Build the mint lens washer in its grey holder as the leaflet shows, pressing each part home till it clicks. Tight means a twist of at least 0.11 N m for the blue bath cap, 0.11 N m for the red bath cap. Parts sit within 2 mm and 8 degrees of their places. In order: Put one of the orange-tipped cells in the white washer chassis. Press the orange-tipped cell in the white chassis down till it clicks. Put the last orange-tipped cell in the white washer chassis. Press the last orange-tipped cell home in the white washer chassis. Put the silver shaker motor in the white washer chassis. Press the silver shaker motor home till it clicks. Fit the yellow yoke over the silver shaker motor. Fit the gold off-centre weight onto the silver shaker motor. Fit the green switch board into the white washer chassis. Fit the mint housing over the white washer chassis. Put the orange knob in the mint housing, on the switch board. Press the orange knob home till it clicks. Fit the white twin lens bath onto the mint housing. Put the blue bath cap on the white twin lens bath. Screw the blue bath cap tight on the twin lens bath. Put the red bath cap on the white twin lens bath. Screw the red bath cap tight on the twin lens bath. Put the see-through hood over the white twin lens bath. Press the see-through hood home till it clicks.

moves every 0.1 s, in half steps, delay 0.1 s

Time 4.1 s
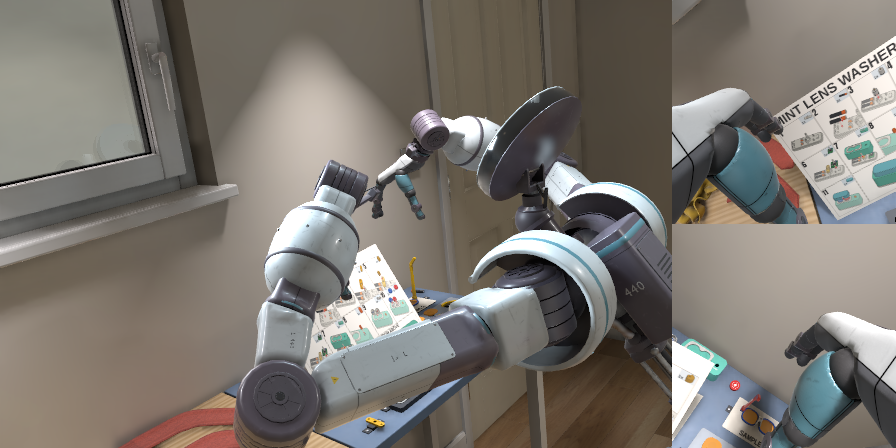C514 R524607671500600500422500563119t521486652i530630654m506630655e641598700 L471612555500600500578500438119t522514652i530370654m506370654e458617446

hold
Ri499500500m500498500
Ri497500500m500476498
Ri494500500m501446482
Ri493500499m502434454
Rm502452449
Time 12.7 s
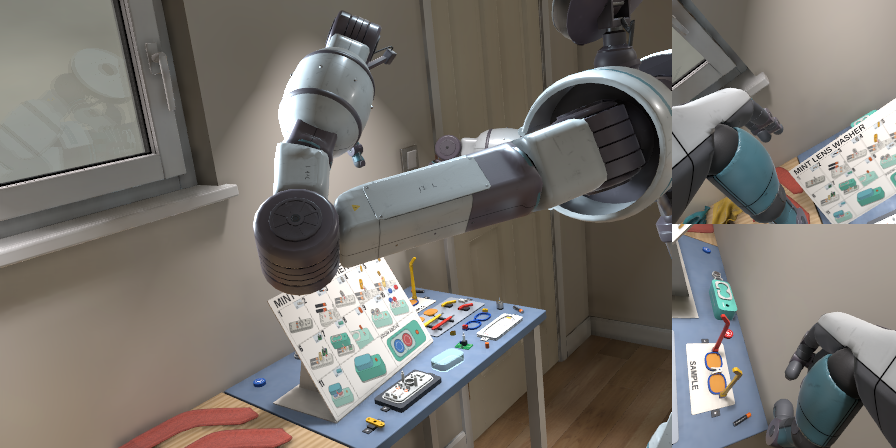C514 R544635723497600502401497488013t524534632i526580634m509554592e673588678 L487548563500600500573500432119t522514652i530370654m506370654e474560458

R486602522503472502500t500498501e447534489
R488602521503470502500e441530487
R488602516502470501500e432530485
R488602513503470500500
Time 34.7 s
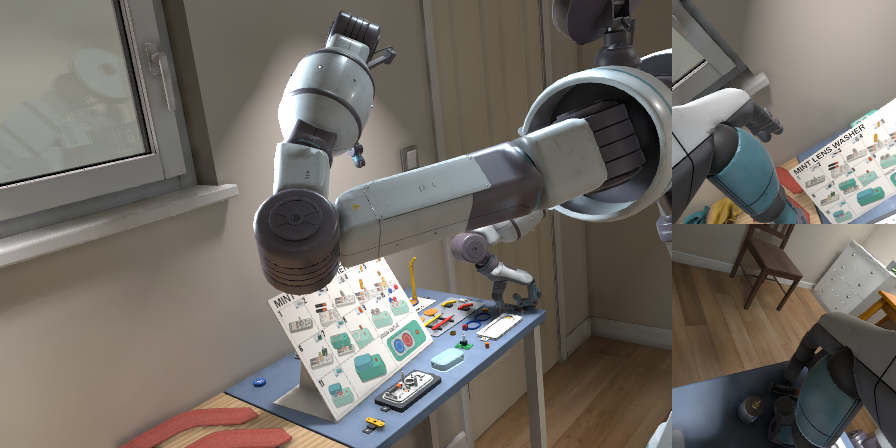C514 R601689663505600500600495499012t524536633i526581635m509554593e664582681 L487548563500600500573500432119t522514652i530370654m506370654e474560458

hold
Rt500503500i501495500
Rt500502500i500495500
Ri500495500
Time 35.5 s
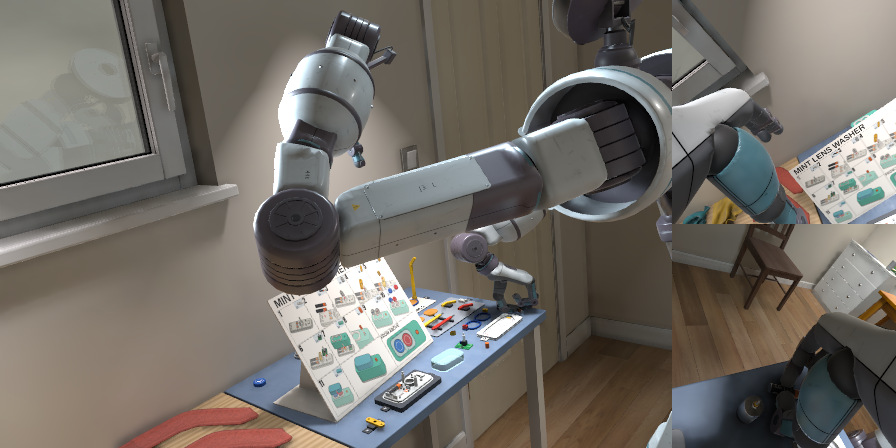C514 R601689663505600500600495499000t524543634i528570636m509554593e664582681 L487548563500600500573500432119t522514652i530370654m506370654e474560458

Rt500502498i500498498m500500498
Rt500503498m500499496
Ri500496499
Rt501504499m500500496
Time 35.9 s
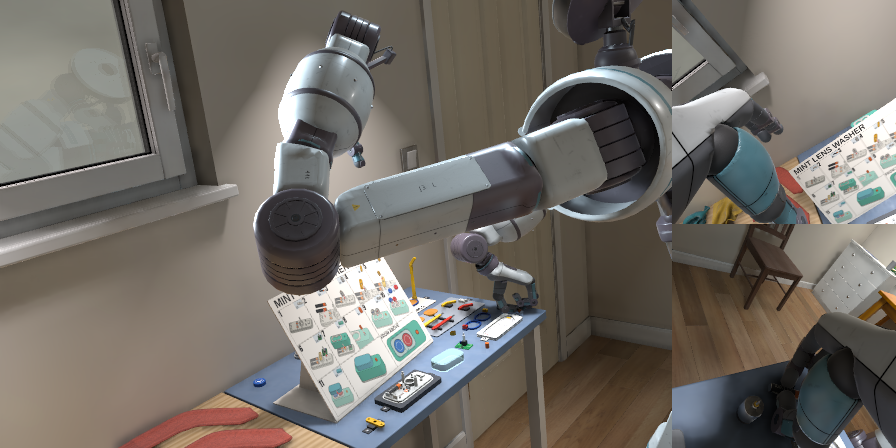C514 R601689663505600500600495499000t524543633i527569635m509554590e664582681 L487548563500600500573500432119t522514652i530370654m506370654e474560458

Ri501496498m500500496
R500494500t501504499i501496498m500500496
R500484500i501495498m500500496
R497474498500504500500m500500496
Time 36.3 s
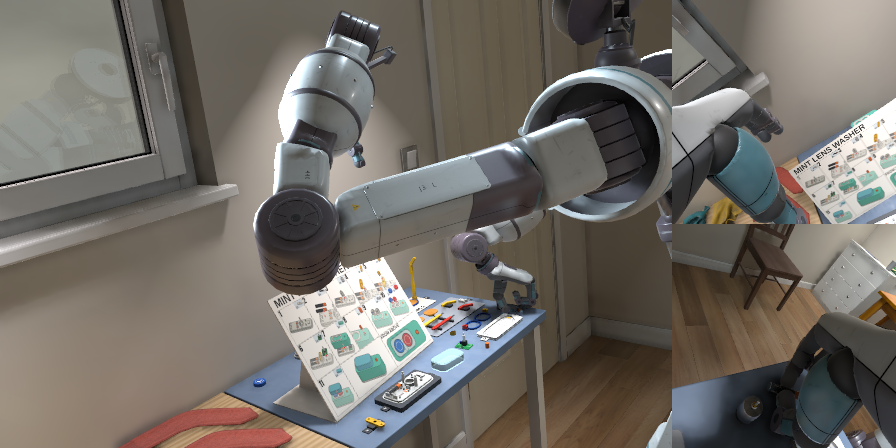C514 R601689663505600500600495499000t525544633i527569636m509554586e664582681 L487548563500600500573500432119t522514652i530370654m506370654e474560458

R493472493500508500500
R482476480498524499500t500504498m500500496
R467480467498540499500e478506499
R453482452500556497500e470512498
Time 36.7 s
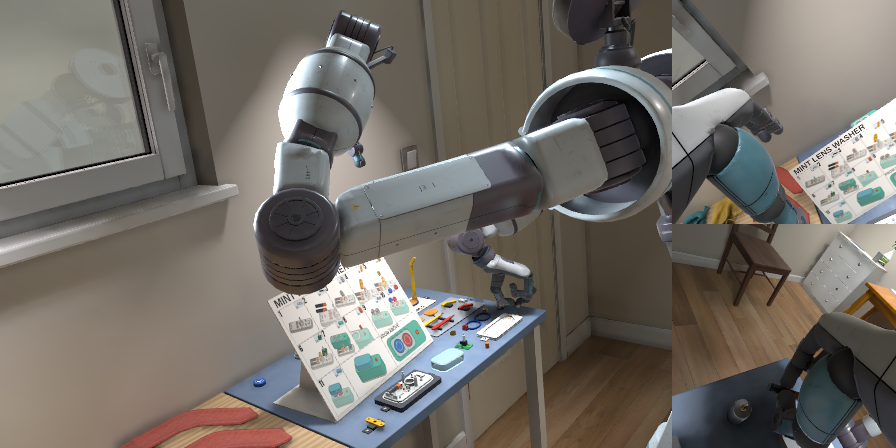C514 R599683661505600500599495491000t525544633i527568636m509554582e664580681 L487548563500600500573500432119t522514652i530370654m506370654e474560458

R444482445500566497500m500502499e472518495
R440482440497570498500e479522492
R440482440497572498500e487520493
R443484439497572498500e496518495
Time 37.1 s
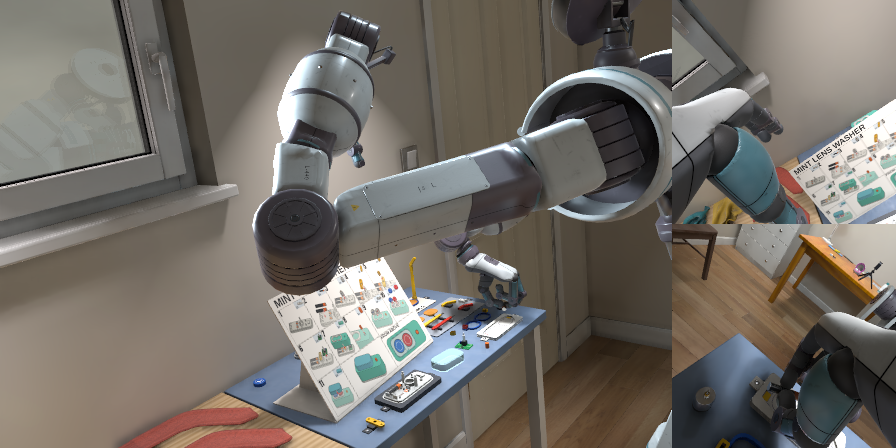C514 R587679648506600497583493444000t525544633i527568636m509556579e658583680 L487548564500600500573500432119t522514652i530370654m506370654e474560458

R444486437496572499500e506518495
R443484439494572501500e516514494
R443484439494574501500e522514494
R443486439497574500500e526514494
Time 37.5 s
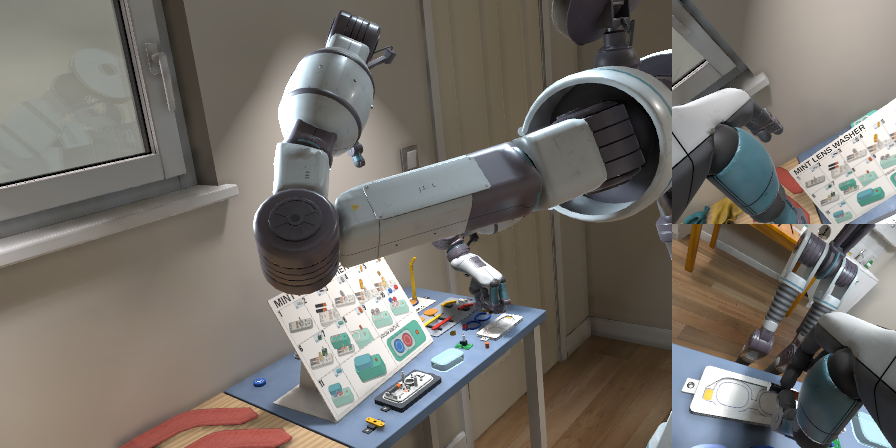C514 R575676635505600492545491411000t525544633i527568636m509556579e658587679 L487548564500600500573500432119t522514652i530370654m506370654e474560458

R443486439496572502500e531514495
R444486437496572502500e532512496
R443484439495572504500e535510496
R444486437495572504500e534510497
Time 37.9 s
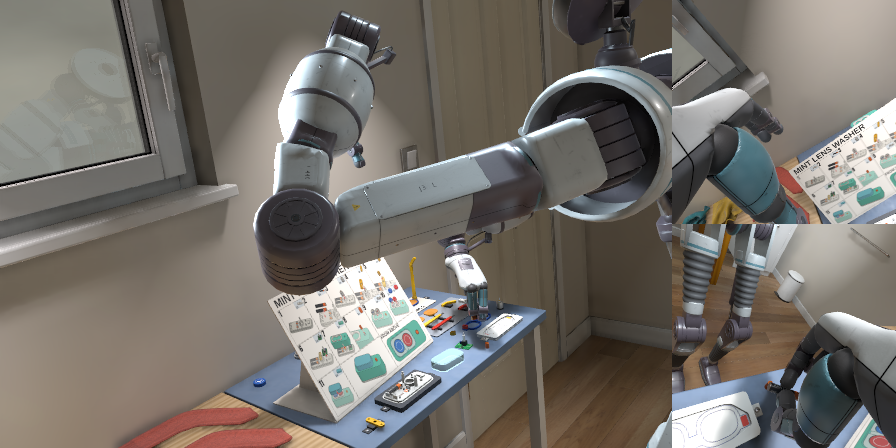C514 R563673622501599489495490401000t525544633i527568636m509556579e663589678 L487548563500600500573500432119t522514652i530370654m506370654e474560458

R446488439495572504500e530508497
R447490440496570505500e521506498
R448488443496566505500e514502498
R454490445495560506500e506510495
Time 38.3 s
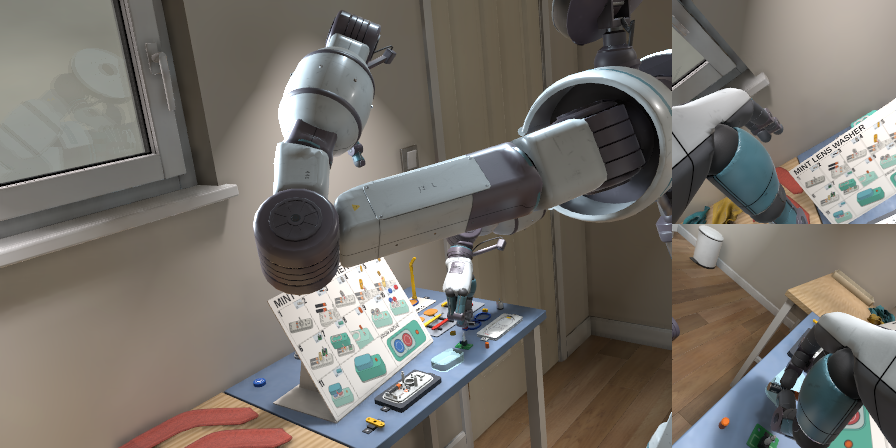C514 R551670610494599489448487415000t525544633i527568636m509556579e667591678 L487548563500600500573500432119t522514652i530370654m506370654e474560458

R456490448497554508500e507530487
R459492451497552508500e505550479
R461494452497552508500e506570467
R458494452499552509500
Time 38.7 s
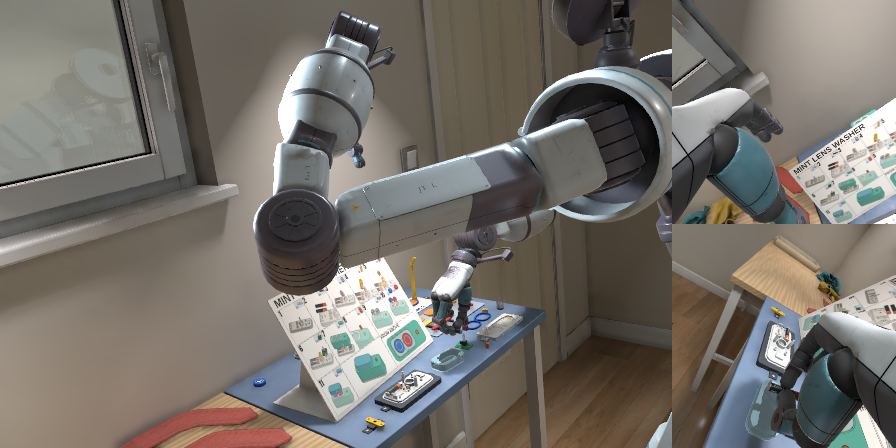C514 R542669600488599490420484442000t525544633i527568636m509556579e667596675 L487548563500600500573500432119t522514652i530370654m506370654e474560458

R458498452499552509500
R456502448500558507500
R454504447501564508500
R451506445503570510500
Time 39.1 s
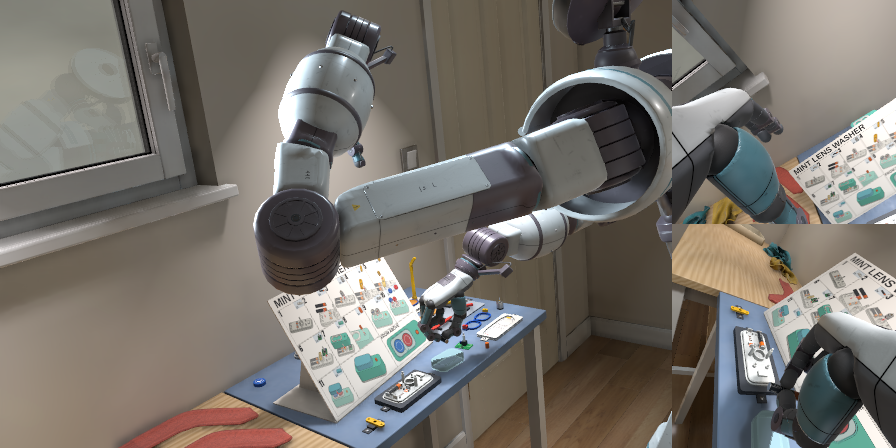C514 R533668590481598494405480476000t524544633i527568636m509556579e666616664 L487548564500600500573500432119t522514652i530370654m506370654e474560458

R448506443503576510500
R448508443504580508500e438636332
R449510441507580507500t500503499i501495496m500500499e424616322
R451514445508576506500e417592324
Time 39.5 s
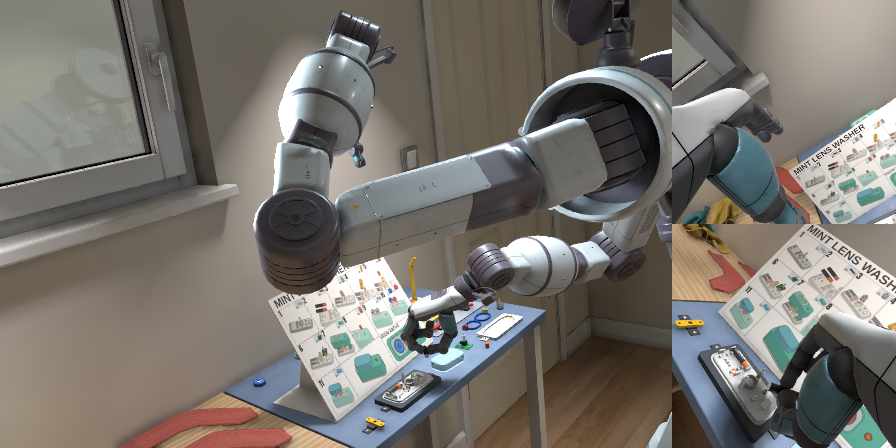C514 R524670581477597503405477521000t524544633i527568636m509556579e658645635 L487548564500600500573500432119t522514652i530370654m506370654e474560458

R454520447508572506500e418568333
R465522460506556505500e434542369
R477522471505540504500e454524410
R489518485504522501500e475512452
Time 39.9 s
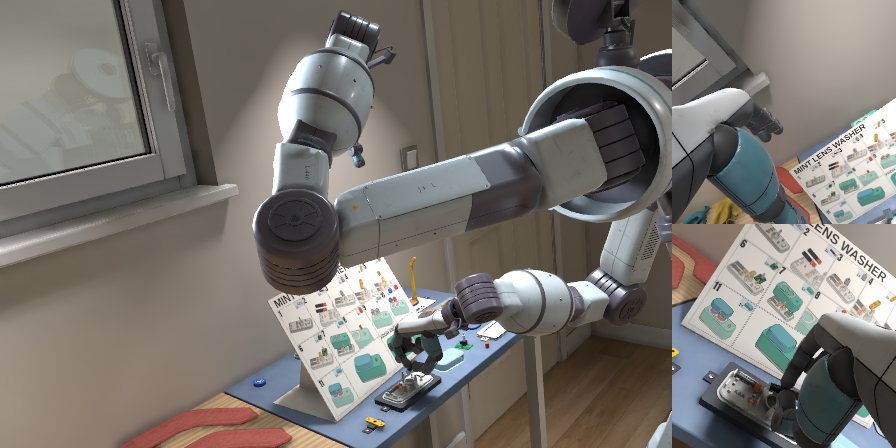C514 R514674571479596518429472564000t524544633i527568635m509556578e643659604 L487548563500600500573500432119t522514652i530370654m506370654e474560458

Re490504480
hold
hold
R492504494500506500500
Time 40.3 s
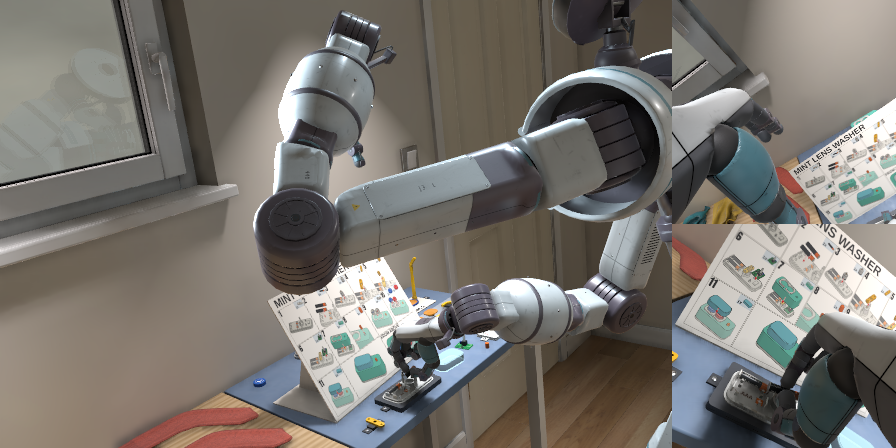C514 R514675570480596520433471568000t524544633i527568635m509556578e640661597 L487548564500600500573500432119t522514652i530370654m506370654e474560458

R483504486500514500500
R475504477500522500500
R473504476500524500500
R480508480498520499500
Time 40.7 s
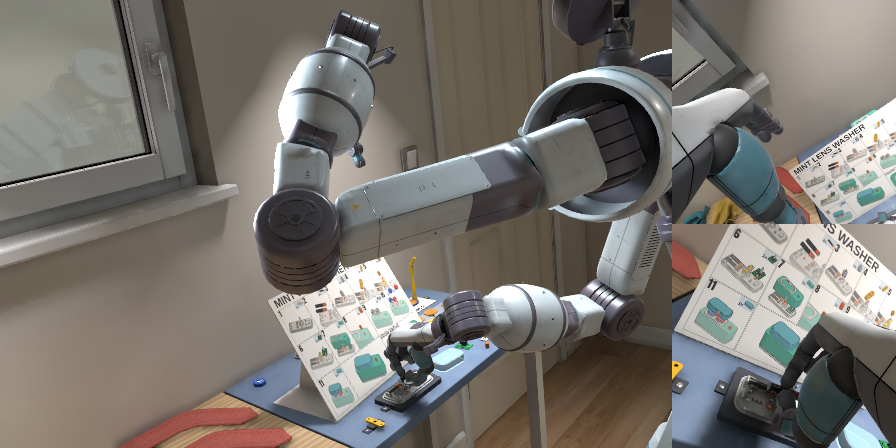C514 R510676567482596522441471576000t524544633i527568635m509556578e635662591 L487548564500600500573500432119t522514652i530370654m506370654e474560458

R488514489500512500500
R495520496
R500522500500502500500e502500501
R500518500
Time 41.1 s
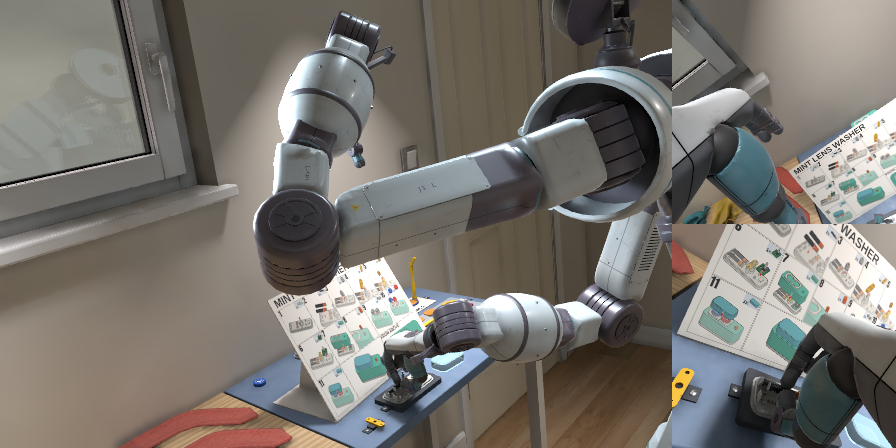C514 R508679565484596523447472580000t524544633i527568635m509556578e631662583 L487548563500600500573500432119t522514652i530370654m506370654e474560458

R498514499
R498510499
R498506499
R500504500
